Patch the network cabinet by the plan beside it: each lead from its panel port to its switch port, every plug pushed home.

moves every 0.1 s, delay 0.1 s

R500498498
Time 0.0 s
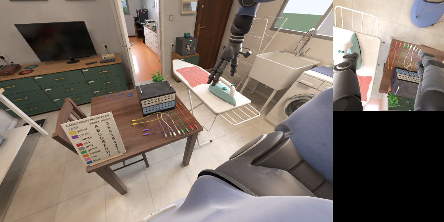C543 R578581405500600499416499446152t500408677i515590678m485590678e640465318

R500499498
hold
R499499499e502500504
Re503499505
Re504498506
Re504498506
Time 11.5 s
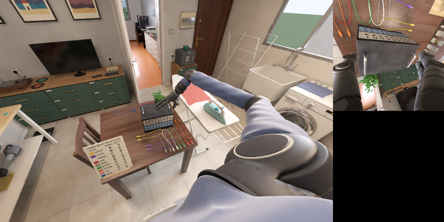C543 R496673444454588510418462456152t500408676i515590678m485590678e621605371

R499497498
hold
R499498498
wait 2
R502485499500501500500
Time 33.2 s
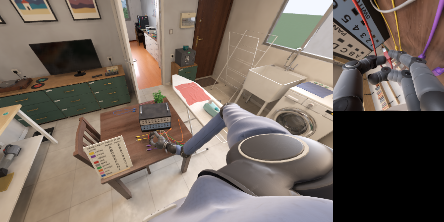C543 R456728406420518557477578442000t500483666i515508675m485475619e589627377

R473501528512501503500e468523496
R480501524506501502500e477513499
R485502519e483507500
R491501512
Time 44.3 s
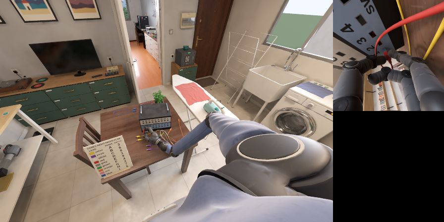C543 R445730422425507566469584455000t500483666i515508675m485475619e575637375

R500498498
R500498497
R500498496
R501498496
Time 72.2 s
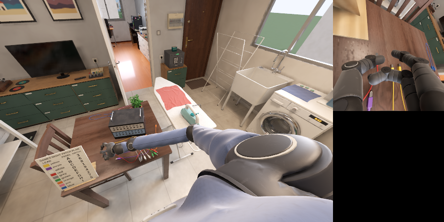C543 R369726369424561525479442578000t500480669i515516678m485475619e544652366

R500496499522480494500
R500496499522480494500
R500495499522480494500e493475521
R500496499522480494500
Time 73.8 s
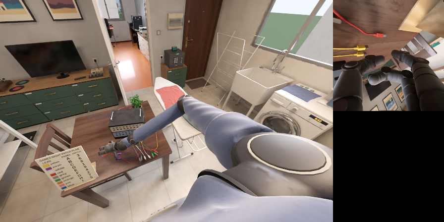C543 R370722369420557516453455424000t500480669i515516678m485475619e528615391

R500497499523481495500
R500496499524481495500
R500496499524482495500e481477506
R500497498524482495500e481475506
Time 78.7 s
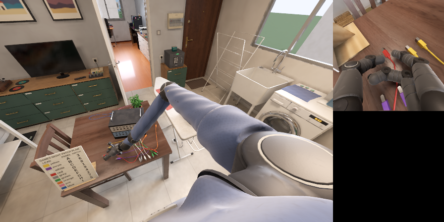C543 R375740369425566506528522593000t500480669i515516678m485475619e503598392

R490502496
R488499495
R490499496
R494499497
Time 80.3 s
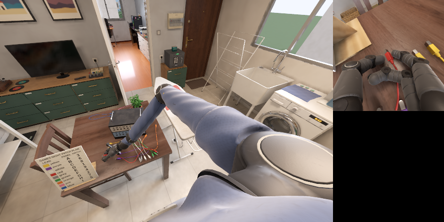C543 R370743367425566497517523596000t500480669i515516678m485475619e498598390

hold
hold
R499499499
R498500498
hold
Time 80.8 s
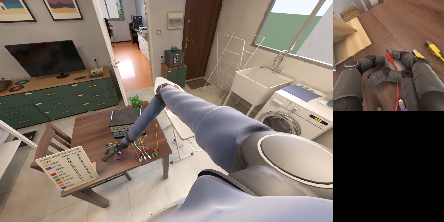C543 R370743367426567497517523596000t500480669i515516678m485475619e498598390

R499499499
hold
Ri500501501
Ri500501500
R500500499
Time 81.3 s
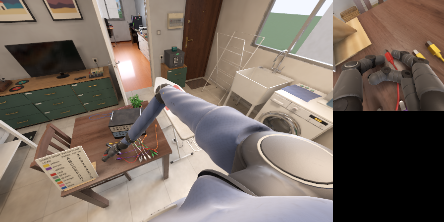C543 R369743367426567497517523596000t500480669i515516678m485475619e498598390

R500501499i500501500
R500501499
Rt500501498i500502501
Rt500501497i500502502
Ri500503502
R500501498t500501500i500504503
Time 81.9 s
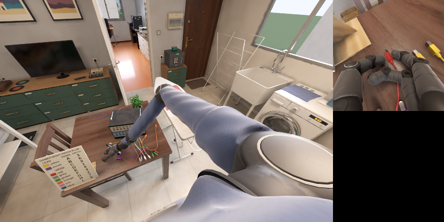C543 R369743367425566497517523596000t500481666i515515678m485475619e498598390

Rt500500502i500505503
R500502498t500499502i500506503
Rt500499502i500507502
Ri500508501
Ri500509501
R500503499
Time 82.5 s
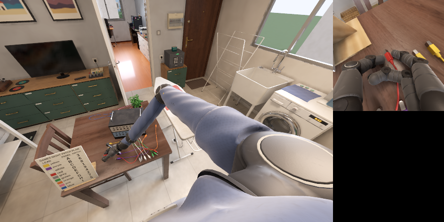C543 R369743367425566497517522596000t500480669i515516678m485475619e497598390

Rt500501498i500509502
Rt500514494i500482492
Rt500521491
Rt500521491
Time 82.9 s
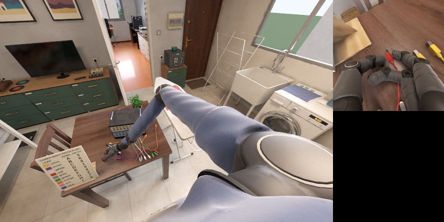C543 R369743367425566497516523596000t500485666i515512675m485475619e497599390

Rt500520490
Rt500520490
hold
Rt500515491
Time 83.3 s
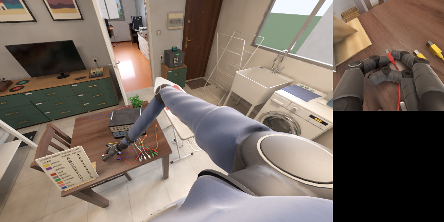C543 R369743367425566497517523596000t500491665i515516676m485475619e497599390

Rt500511493
Rt500508495
Rt500504496
Rt500502496
Rt500500497
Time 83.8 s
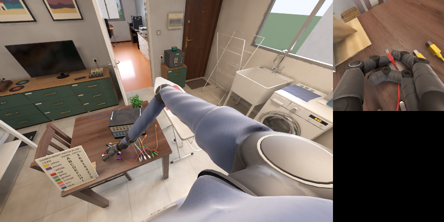C543 R369743368425566497517523596000t500489665i515514676m485475619e497599390

Rt500501497
Rt500488500i500508500
Rt500488500i500513502
Rt500488500i500515503
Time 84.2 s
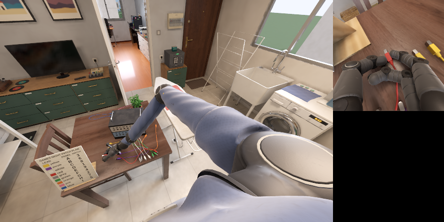C543 R369744367425567497517523596000t500479664i515515674m485475619e498599390

Rt500492501i500515505
Rt500500502i500512504
R500501500500500500500t500504503i500509504
Rt500505503i500507504
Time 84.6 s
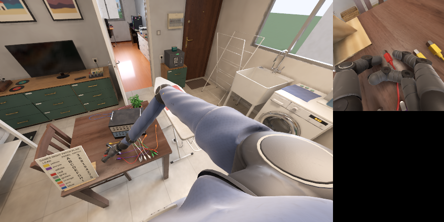C543 R369743367425566497516523596000t500475666i515519675m485475619e497599390

Ri500504503
Ri500502503
Rt500501501i500502503
Rt500503498
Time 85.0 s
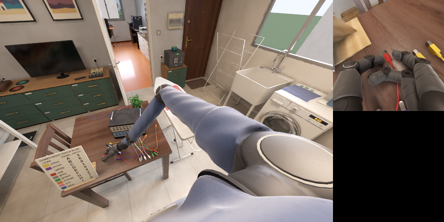C543 R369743367425566497516523596000t500477668i515517676m485475619e498599390

Rt500505496i500505503
Rt500503496i500507503
R500500498t500501500i500510504
R500496498t500498503i500512504
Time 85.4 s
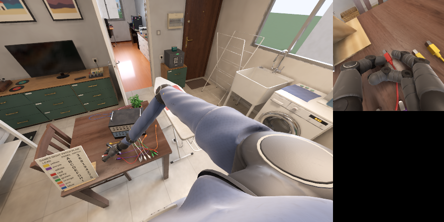C543 R369743367425566497516523596000t500481665i515517677m485475619e498599390

R499492498t500497503i500514503
R499489499t500498502
R499489499t500498501i500501498
R500492499t500499501i500492498
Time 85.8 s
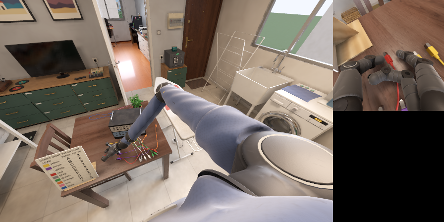C543 R370740367425566497517523596001t500479668i515529680m485475619e499596391

Ri500490498
Ri500492499
hold
hold
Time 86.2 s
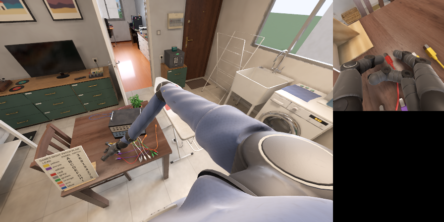C543 R370739367425566497516523596000t500478669i515519678m485475619e499595391

hold
R500498499
hold
R501498499
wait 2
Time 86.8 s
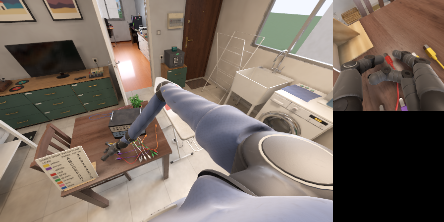C543 R370739367425566497517523596000t500478669i515519678m485475619e499595392

hold
R501499497498504499500
R502499496496508499500
R502503496497506499500
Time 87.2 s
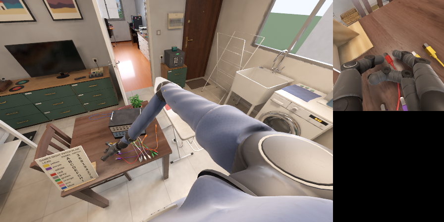C543 R370739366426567499522525594000t500478669i515519678m485475619e500596392

R501506498
R500506499
R500503499
hold
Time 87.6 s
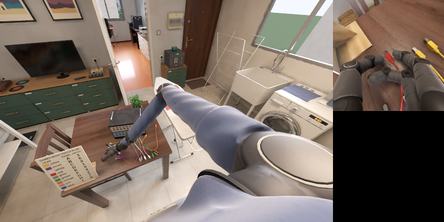C543 R371742366426567500524526594000t500478669i515519678m485475619e500598391

hold
hold
R500500499500497500500
R500501499500493500500
R500502500500492500500
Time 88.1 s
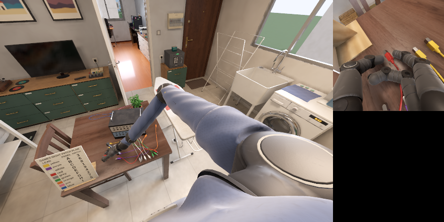C543 R371742366426567496519526595000t500478669i515519678m485475619e499598391

R500501499500492500500
R501500499500495500500
hold
R500499499
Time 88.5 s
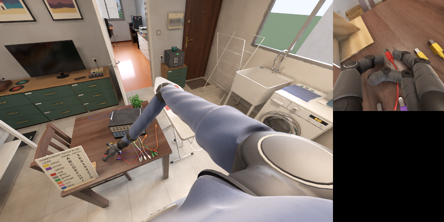C543 R371743366427567491512526596000t500478669i515519678m485475619e499597391

Ri500500501
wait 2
R499501499
hold
R500501498i500502501
Ri500504501
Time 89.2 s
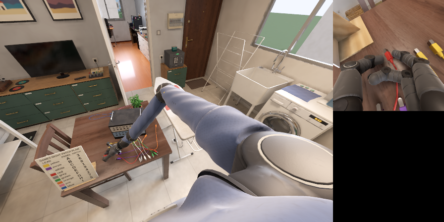C543 R371743367426567491512526596000t500478669i515517678m485475619e499597391

R500501498i500505501
Ri500507501
Rt500509499i500503501
Ri500482492
Rt500508500
hold
Rt500507497
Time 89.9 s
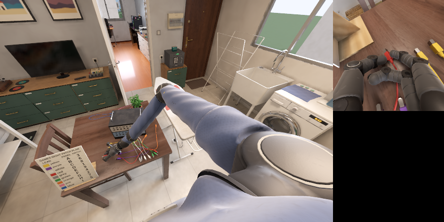C543 R371743366426567491512526596000t500484669i515509674m485475619e499597391

Rt500510495
hold
Rt500511494
Rt500512494
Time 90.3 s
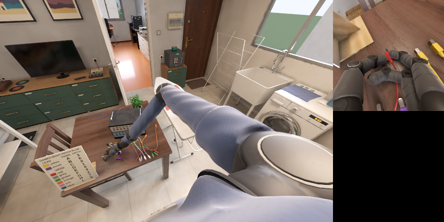C543 R371743366426567491512526596000t500485668i515510674m485475619e499597391

Rt500512494
hold
hold
R500498499496500498500
